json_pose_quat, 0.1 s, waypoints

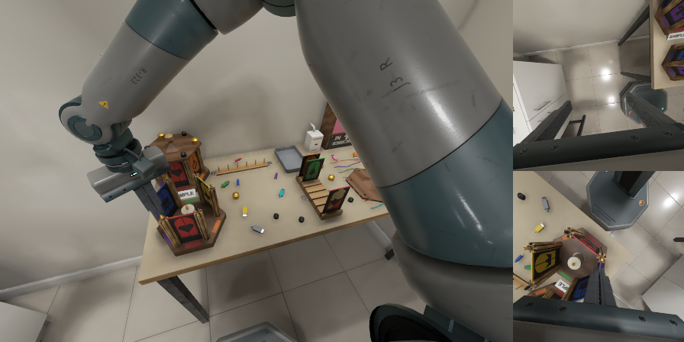R 465 145 137, 0 0 -100, -50 87 0, 1. L 458 536 295, 0 0 -100, 0 -100 0, 128. Base. Head -16 42. Camera 134 -19 527, 71 -21 -67, -27 -96 0
{"right": {"position": [0.465, 0.145, 0.137], "rotation": [0.002, 0.257, -0.966, 0.001], "gripper": 0.001}, "left": {"position": [0.458, 0.536, 0.295], "rotation": [0.001, 1.000, 0.001, -0.001], "gripper": 0.128}, "base": [0.000, 0.000, 0.000], "head": [-0.279, 0.733]}

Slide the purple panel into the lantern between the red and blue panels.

{"right": {"position": [0.465, 0.146, 0.134], "rotation": [0.001, 0.260, -0.966, 0.001], "gripper": 0.000}, "left": {"rotation": [0.000, 1.000, 0.001, 0.000]}, "base": [0.000, 0.000, 0.001], "head": [-0.273, 0.733]}
